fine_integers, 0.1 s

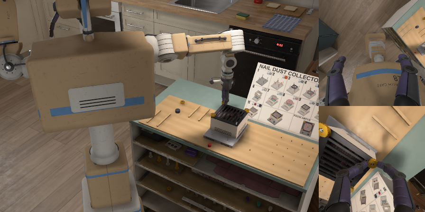R 214 -637 128, 0 0 -100, 98 -21 0, 18, tips 0 -17 145, 0 18 146. L 275 72 559, 0 0 -100, 0 -100 0, 126, tips 0 75 146, 0 -74 147. Base. Camera -1206 6 1148, 81 -17 -56, -22 -97 -2
21363,-63705,12794,-24375,-19779,42,1825,0,-1660,14520,0,1825,14606,27519,7174,55851,-31392,3,41,12610,0,7457,14601,0,-7404,14655,0,0,0

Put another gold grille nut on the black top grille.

21319,-63640,12709,-28466,-13169,32,320,0,-920,14251,0,596,14194,27526,7172,55849,-31397,0,50,12610,0,7457,14601,0,-7404,14655,4,5,0
